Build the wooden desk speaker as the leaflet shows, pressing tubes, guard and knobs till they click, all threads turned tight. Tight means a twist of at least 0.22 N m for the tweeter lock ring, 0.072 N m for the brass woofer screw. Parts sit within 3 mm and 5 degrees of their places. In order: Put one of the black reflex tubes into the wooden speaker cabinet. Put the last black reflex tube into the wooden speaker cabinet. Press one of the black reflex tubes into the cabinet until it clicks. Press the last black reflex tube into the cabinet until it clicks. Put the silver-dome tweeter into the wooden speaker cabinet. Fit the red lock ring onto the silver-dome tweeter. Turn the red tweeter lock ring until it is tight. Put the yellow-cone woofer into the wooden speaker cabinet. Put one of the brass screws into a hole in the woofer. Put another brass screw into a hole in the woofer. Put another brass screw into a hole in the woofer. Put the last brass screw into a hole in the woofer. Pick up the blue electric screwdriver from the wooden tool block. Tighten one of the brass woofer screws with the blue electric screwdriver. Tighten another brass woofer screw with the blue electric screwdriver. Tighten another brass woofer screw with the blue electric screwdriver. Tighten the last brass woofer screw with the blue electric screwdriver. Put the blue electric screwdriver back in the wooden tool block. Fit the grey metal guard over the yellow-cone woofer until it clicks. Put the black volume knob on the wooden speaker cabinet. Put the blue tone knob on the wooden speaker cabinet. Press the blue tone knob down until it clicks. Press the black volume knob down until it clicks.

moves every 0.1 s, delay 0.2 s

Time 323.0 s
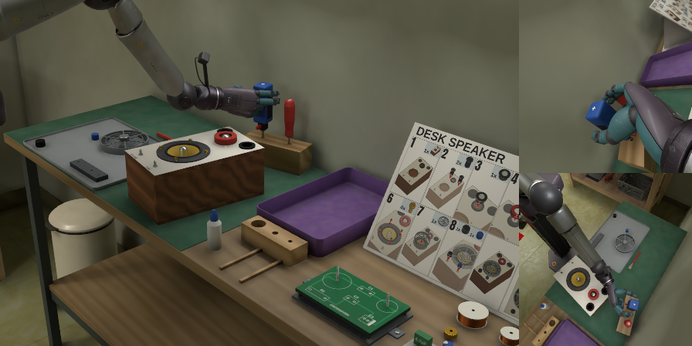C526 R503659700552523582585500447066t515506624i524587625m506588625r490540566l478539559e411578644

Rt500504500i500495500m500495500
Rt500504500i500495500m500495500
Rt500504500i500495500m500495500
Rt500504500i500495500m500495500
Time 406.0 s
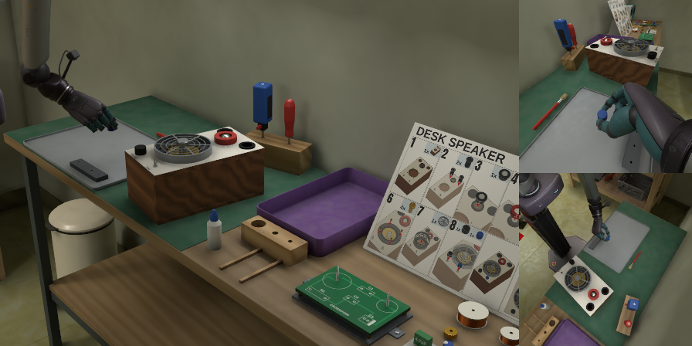C526 R400679693540579546575500434008t516530624i516562625m506544565r490541557l478541552e372555672

R528478444499511500500
R528478444500512500500
R528478444500512500500
R529478444500511499500
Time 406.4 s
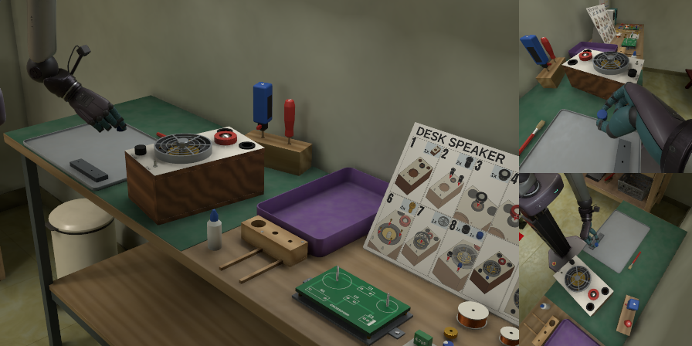C526 R409673676545579541567500426008t516530624i516562625m506544565r490541557l478541552e377546663

R529478444500511499500
R528478444500511500500
R528479443500512500500
R528482443500512500500
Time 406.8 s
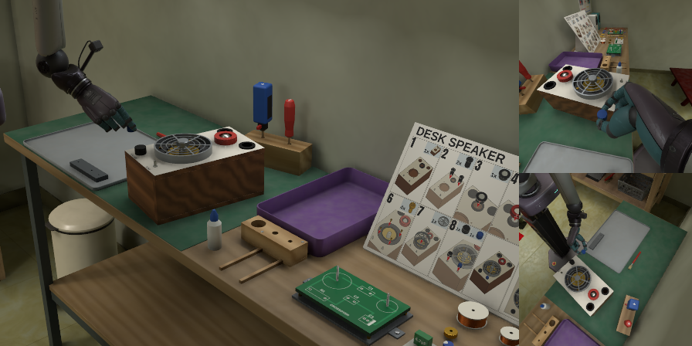C526 R421664654551579533555500416008t516530624i516562625m506544565r490541557l478541552e380538651

R529488443500512500500
R527499447500511500500
R524515453500510500500e527515486
R517525466499508500500e532525495
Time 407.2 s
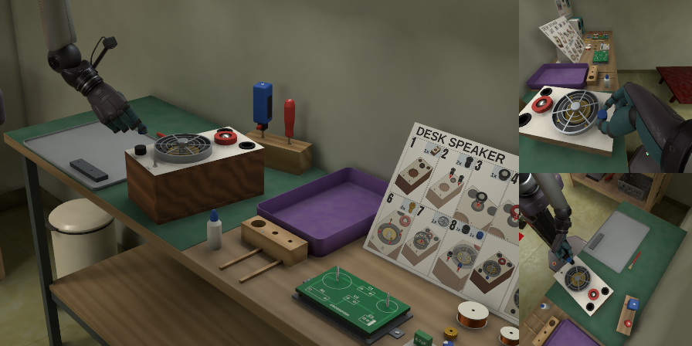C526 R430658636555579527544500410008t516530624i516562625m506544565r490541557l478541552e382532640

R509529480499506500500
R503522492500504499500
R500513497
hold
